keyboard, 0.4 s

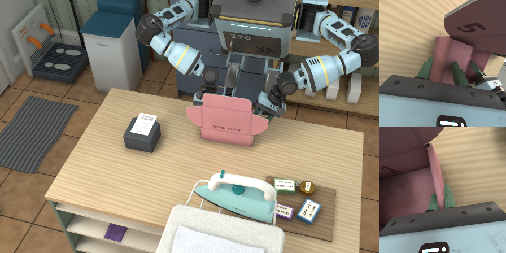R 14 1337 1275, -12 86 -49, -97 0 25, 9. L 226 1277 1211, -48 87 -13, -87 -45 20, 46. Base. Camera 1363, -3 73 68, 100 4 0

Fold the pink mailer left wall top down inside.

R> r1 w1 x1 L> a14 f21 w4 k7 q2 l10
